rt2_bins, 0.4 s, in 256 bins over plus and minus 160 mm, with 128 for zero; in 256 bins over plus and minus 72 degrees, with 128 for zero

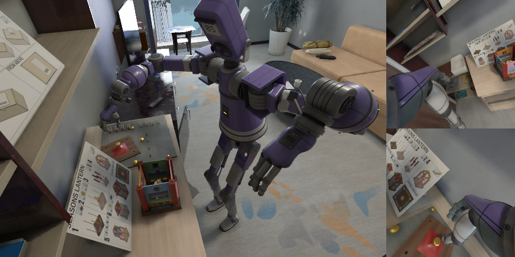R 578 -288 203, 0 1 -100, 99 14 0, 40, tips 15 20 125, 24 74 126, 6 74 125, -10 40 66. L 300 500 463, 0 0 -100, -100 0 0, 96, tips 15 12 123, 21 -106 124, 4 -106 125, -13 -107 122. Base. Camera 626 695 893, -37 -68 -63, -86 51 -4

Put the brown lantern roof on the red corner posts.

0 132 114 62 128 129 122 150 128 128 128 128 128 128 128 128 128 128 128 128 128 128 128 128 128 128 0 128 128 128 128 128 128 128 128 128 128 128 128 128 128 128
